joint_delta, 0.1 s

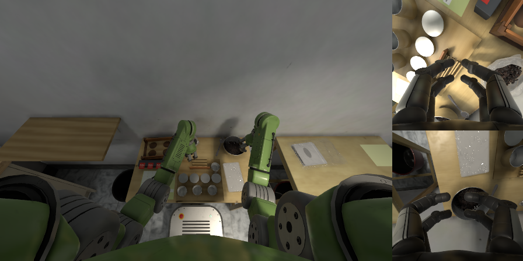R joints 16 -7 40 82 115 153 14, 457 -307 159, -1 0 -100, 8 100 0, 22, tips 18 -19 131, 18 19 131, -18 19 131, -18 -19 131. L joints -21 -5 40 67 132 138 -1, 440 36 98, -13 -3 -99, 86 49 -13, 12, tips 18 14 147, 18 -14 147, -18 -14 146, -18 14 146. Torso joints 769. Base. Head 0 55. Camera 105 -1 855, 57 0 -82, 0 -100 0

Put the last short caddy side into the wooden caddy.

R500500499500501500500501i500500500m500500500r500500500 L444484532474494523356501t500500500i500500500m500500500r500500500 B500500500
